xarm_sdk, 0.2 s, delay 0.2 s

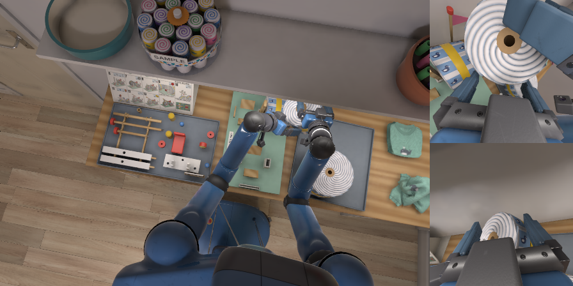R 646 -174 356, 89 6 -45, 4 -100 -5, 94. L 571 -112 273, 28 -70 -66, -63 -65 42, 94. Base. Camera 209 128 1312, 22 4 -98, 18 -98 0
right.set_servo_cartesian([645.8, -173.7, 356.2, -173.9, -63.2, -3.1])
right.set_gripper_position(850)
left.set_servo_cartesian([571.2, -112.0, 273.2, 147.7, -38.5, -22.6])
left.set_gripper_position(850)
base.move(0.0, 0.0, 0.0)

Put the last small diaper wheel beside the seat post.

right.set_servo_cartesian([618.4, -66.2, 355.7, -200.7, -57.4, 30.9])
left.set_servo_cartesian([545.7, -46.1, 278.3, 121.7, -37.0, -0.6])
base.move(0.0, -0.2, 0.0)
